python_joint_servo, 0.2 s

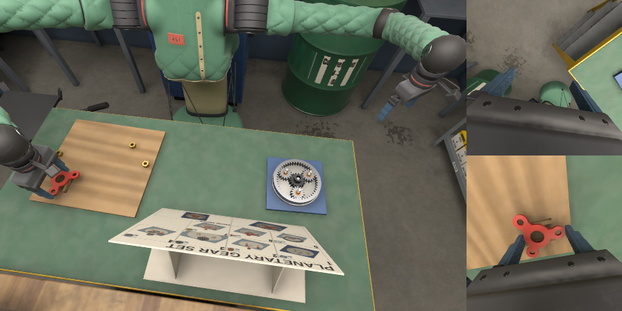R joints 119 54 -119 107 -75 81 -36, 746 -324 40, 0 0 -100, 99 -12 0, 80. L joints 128 99 -103 112 -86 114 -135, 494 704 129, 0 0 -100, 50 -87 0, 110. Torso joints 479. Camera 1044 203 746, -50 -1 -86, -4 100 2
right.servo_j([2.081, 0.951, -2.076, 1.867, -1.317, 1.411, -0.624])
right.gripper.move(0.080)
left.servo_j([2.232, 1.722, -1.806, 1.954, -1.500, 1.993, -2.359])
left.gripper.move(0.110)
torso.move(0.479)

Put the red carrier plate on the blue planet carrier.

right.servo_j([2.121, 0.944, -2.074, 1.858, -1.284, 1.440, -0.631])
right.gripper.move(0.070)
left.servo_j([2.232, 1.724, -1.806, 1.955, -1.501, 1.992, -2.360])
torso.move(0.480)
